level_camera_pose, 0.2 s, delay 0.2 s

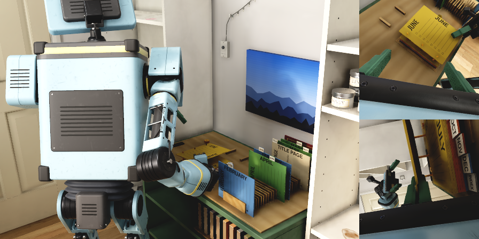R 43 728 1492, -16 9 98, 7 99 -8, 3. L -34 640 1678, 63 70 -35, -48 -1 -88, 110. Base. Camera 817, -1 34 94, 100 4 0
R511682623484509598507599492003 L491660669563570465452499412110 B500500500

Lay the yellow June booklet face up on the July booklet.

R511683623484511598507599490000
